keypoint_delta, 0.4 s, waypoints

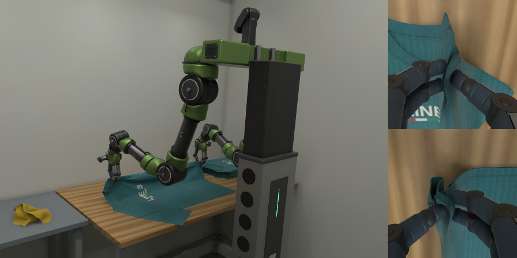R 68 537 1998, 0 100 0, 73 0 -68, 0, tips 0 -12 144, 12 5 146, -12 4 145. L -384 538 1586, 0 100 0, -60 0 80, 1, tips 0 5 146, 12 -13 147, -12 -14 146. Base. Camera 1449, 1 16 99, 100 -5 0

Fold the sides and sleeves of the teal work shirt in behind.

R520472479500500500500500500t500528483i500478487m500478488 L519472479502499496497499503t500467477i500526486m500525487 B500500500
